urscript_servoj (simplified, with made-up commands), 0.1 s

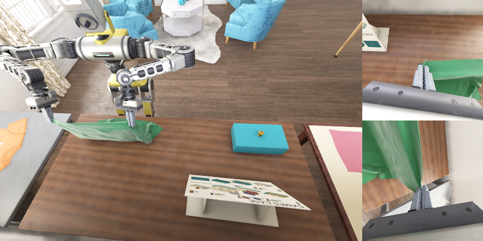R joints 114 51 -103 119 78 -77 -19, 476 -187 1073, 49 0 -87, 87 -2 49, 2. L joints 108 57 -96 117 77 -78 47, 486 222 1074, 49 -1 -87, -21 -97 -11, 3. Torso joints 427. Base. Camera 879 511 1674, -57 -9 -82, -7 100 -6
right: servoj([1.9864, 0.8908, -1.7946, 2.0728, 1.3634, -1.3414, -0.3383])
right: rq_move(251)
left: servoj([1.8837, 0.9957, -1.6804, 2.0334, 1.3526, -1.3664, 0.8236])
left: rq_move(248)
set_torso([0.427])
set_base([0.000, 0.000, 0.0000])

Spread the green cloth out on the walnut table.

right: servoj([1.8761, 0.8348, -1.8505, 1.9525, 1.2362, -1.2244, -0.3527])
right: rq_move(253)
left: servoj([1.7795, 0.9382, -1.7358, 1.9125, 1.2356, -1.2375, 0.8026])
left: rq_move(250)
